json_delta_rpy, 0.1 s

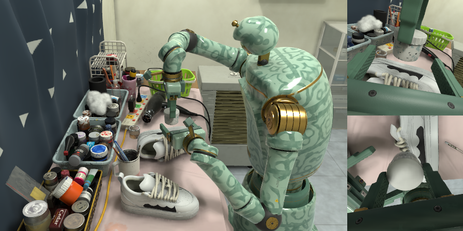R 494 67 222, -1 2 -100, 13 -99 -2, 56. L 478 108 185, 40 -91 -3, -91 -40 -1, 92. Camera 509 1079 770, -2 -87 -49, -100 1 2

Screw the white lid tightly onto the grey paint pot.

{"right": {"position": {"x": -0.1, "y": 0.4, "z": 0.0}, "grip": 0.42}, "left": {"position": {"x": 0.5, "y": -0.7, "z": -0.2}}}
